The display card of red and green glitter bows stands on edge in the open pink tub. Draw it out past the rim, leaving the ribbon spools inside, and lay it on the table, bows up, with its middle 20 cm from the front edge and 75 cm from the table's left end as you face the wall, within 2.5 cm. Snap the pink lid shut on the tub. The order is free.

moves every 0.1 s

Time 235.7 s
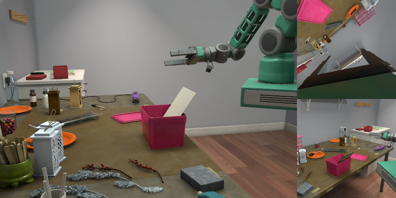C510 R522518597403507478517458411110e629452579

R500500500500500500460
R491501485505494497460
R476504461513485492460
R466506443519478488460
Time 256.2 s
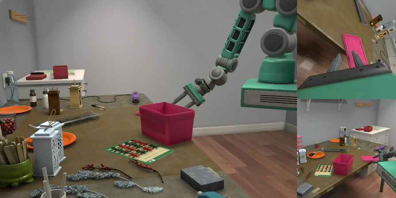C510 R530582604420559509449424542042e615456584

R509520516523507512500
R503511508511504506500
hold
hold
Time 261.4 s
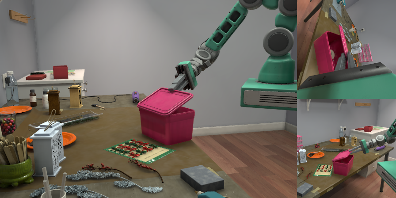C510 R522546529447539425465409478015e610453577

hold
hold
hold
R500501500
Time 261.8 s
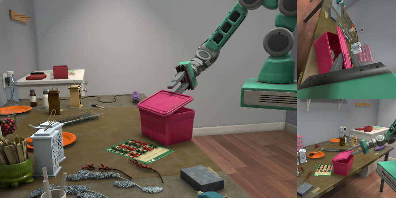C510 R522546529447539425465409478030e610453577

R501506501
R503511502
R504515503
R504514503
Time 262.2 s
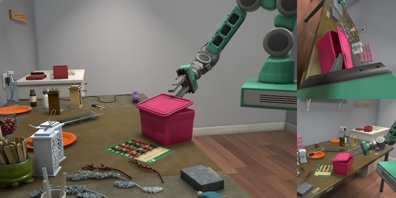C510 R523550530447539425465409478030e608455578

R508510505
R512504508
R516500509
R513498508502501499470
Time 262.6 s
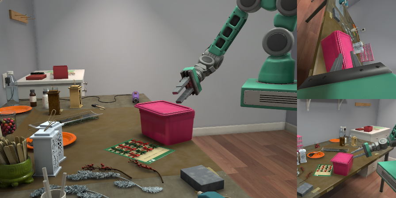C510 R528552533447539425465409478030e609456579

R503492499508505493500
R490486488515511487500
R480490478521516484500
R474501474523520483500
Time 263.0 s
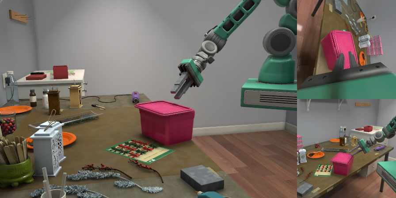C510 R524549528445562444446422467014e621444569

R471511474524522483500
R471516476523522485500
R480512484516515490500
R492506493
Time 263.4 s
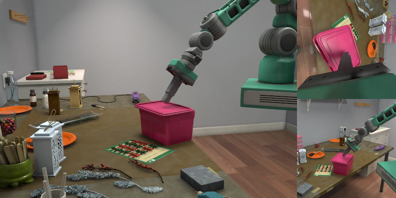C510 R514554520448582475426442466000e620440560

R499501500502502499500
hold
hold
hold
hold
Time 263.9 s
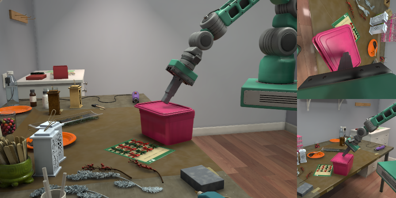C510 R515554520448582476425443466000e619440559

R483500489498496504500
R467499478496493507500
R458500473495491509500
R460500474495491509500
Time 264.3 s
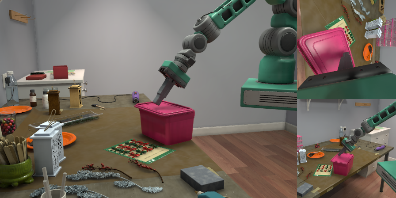C510 R504554513444577469432436463000e612443557

R468505480496493508500
R479510487497496506500
R492510494498498503500
R499505499
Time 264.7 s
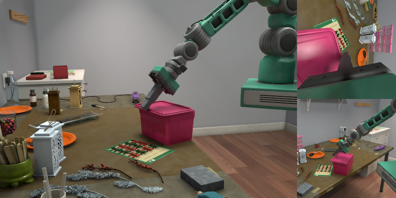C510 R495557507441571462440430461000e603449556

R503503502
R503503503
hold
R501502501
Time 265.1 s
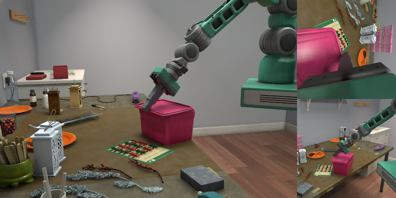C510 R496557508441571461441429461000e603449556

hold
hold
hold
R502501501
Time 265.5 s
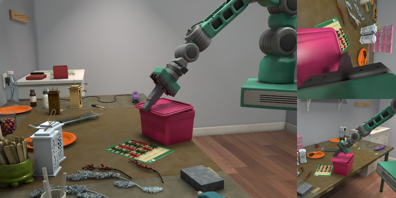C510 R496558508441571462441429461000e603449556

R504500503
R505500504
R505499503
R505500503
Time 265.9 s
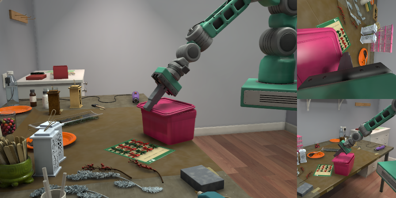C510 R498558509441571462441429462000e605448557

R504498502
R501492501
R500485500
R513487509502504496500e518491503
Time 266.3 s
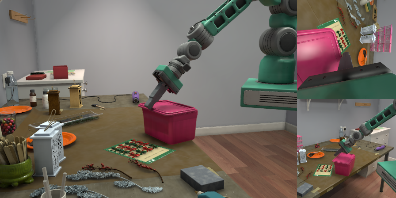C510 R499555509441571462441429461000e607446557

R529495519505508492500e528488504
R540500526506510489500
R538501526506510489500
R525502517504507492500
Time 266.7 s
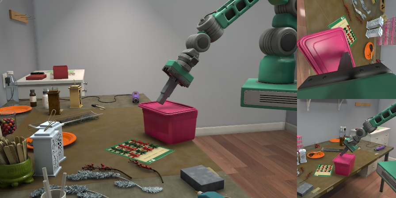C510 R512554518446580473428440465000e618441559

R511501508
hold
hold
hold
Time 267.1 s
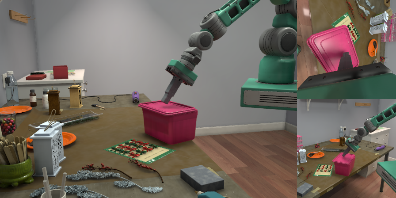C510 R514554520448582476425443466000e619441560

R486500490500496500500
R472500481500492500500
R462501475500490500500
R464502477500490500500
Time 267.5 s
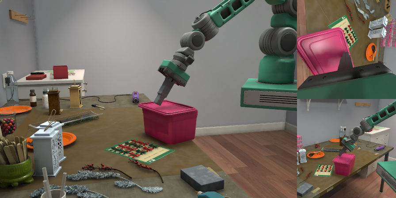C510 R506554514451582472428443460000e611443557

R474507483500493501500
R485512491500496501500
R497511498
R502504502
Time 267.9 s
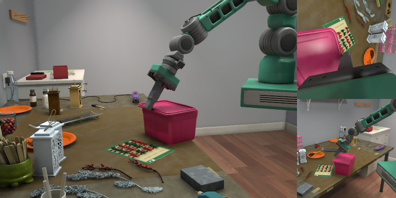C510 R499558509452582469432443455000e603447555

R505500504
R507499504
R507500504
R506499503
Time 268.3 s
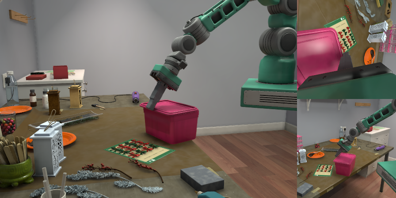C510 R501558511452582469432443455000e605447556

R503493502
R502488502500501500500
R514489510500504500500
R529495519500508500500
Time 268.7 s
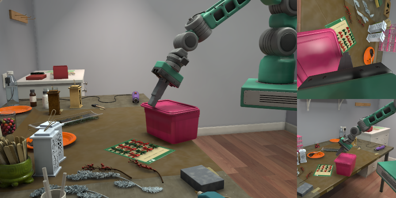C510 R503554513451582470431443456000e608444557

R539498526500511500500
R538499525500511500500
R525500517500507499500
R511501508500503499500
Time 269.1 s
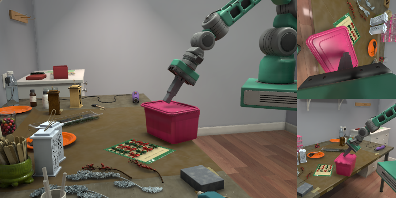C510 R517554521447581476426442466000e622440560

hold
hold
hold
R493485509498499505528
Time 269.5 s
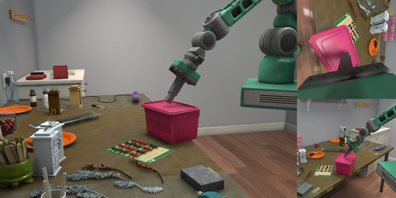C510 R518554522448582476425443466000e622440561

R485472518494498510500
R477470528489496518500
R473480532486495523500
R471493534485494527500
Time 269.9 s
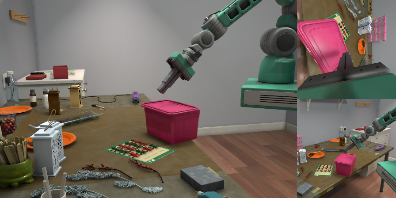C510 R510544531434566464441425471006e625440564

R472501533484495528500
R476511531485496527500
R480516528486496525500
R486520521487497523500
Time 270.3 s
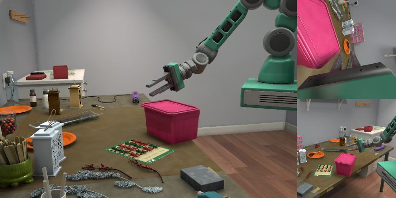C510 R500547543420531450472405485028e607456575

R491523515489497520500
R495525509490498517500
R499522503492499514500
R504518496495499509500
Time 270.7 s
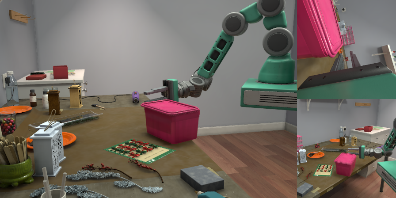C510 R497556547417505444496400498028e595483585

R507511491497500505500
R509505488499500502500
R507502490
R504500493
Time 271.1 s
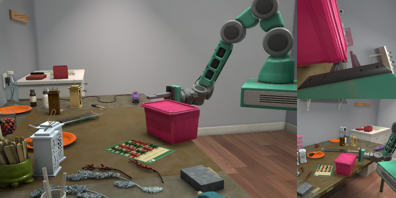C510 R500558544417500444500400500028e595488585

hold
R500500499
Re490498506
hold
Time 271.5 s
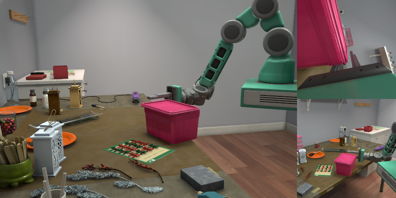C510 R500558543417500444500400500028e594488584

hold
hold
R501500499
R502500498500500500472
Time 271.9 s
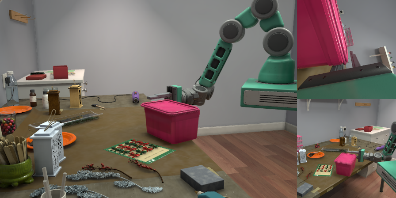C510 R500559543417500444500400500028e593488585

hold
hold
Re495499502
hold
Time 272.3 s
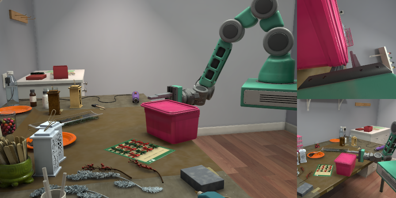C510 R501558542417500444500400500028e593488585

hold
hold
hold
hold
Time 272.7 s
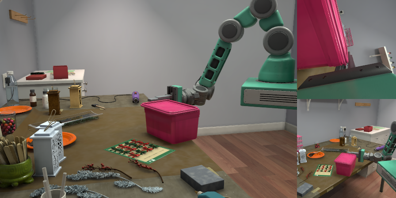C510 R501558542417500444500400500009e592487585

hold
hold
R499498500502500497500
R499497500504500494500
R500497500
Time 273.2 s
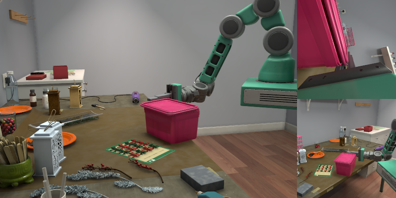C510 R500558542417506444495400497009e593483585

hold
R500500500500500499500
hold
hold
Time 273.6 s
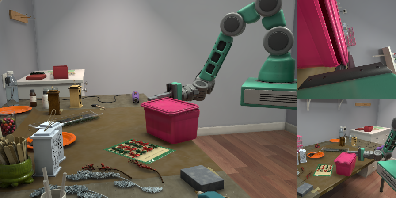C510 R500558542417507444494400496009e594481584

hold
R502500501
R505500503
R506500504
R506500503499500501500
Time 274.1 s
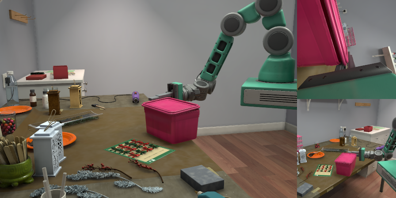C510 R502558543417507445494400496009e594481585

R503501501498500504500e495513506
R502503501496500506515
hold
hold
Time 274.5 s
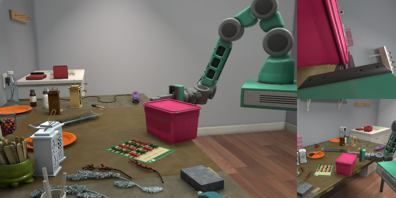C510 R503558544417500444500400500009e593486587

hold
hold
hold
R499500501
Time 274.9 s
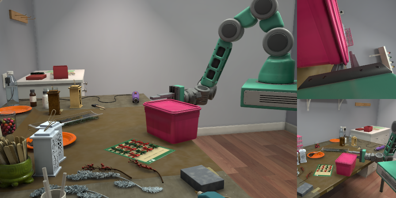C510 R503558544417500444500400500024e593487587

R493500509
R488498517501500499476
R490488512504501493500
R496476501507501487500
